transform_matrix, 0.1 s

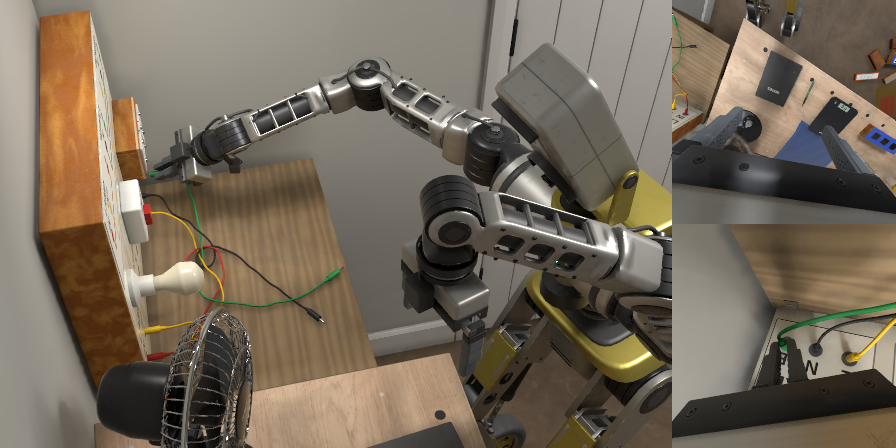R 516 -702 100, 60 -55 -59, 31 83 -46, 10. L 437 162 472, 0 0 -100, 0 100 0, 110. Base. Camera 870 705 1367, -33 -61 -72, -87 50 -2
right matrix: -0.739 0.310 0.598 0.516 -0.094 0.832 -0.547 -0.702 -0.668 -0.460 -0.585 0.100; gripper: 0.010
left matrix: -1.000 -0.002 0.001 0.437 -0.002 1.000 -0.001 0.162 -0.001 -0.001 -1.000 0.472; gripper: 0.110
base: 0.000 0.000 0.000

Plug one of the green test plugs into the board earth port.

right matrix: -0.739 0.262 0.621 0.520 -0.161 0.826 -0.540 -0.704 -0.654 -0.499 -0.568 0.105; gripper: 0.000
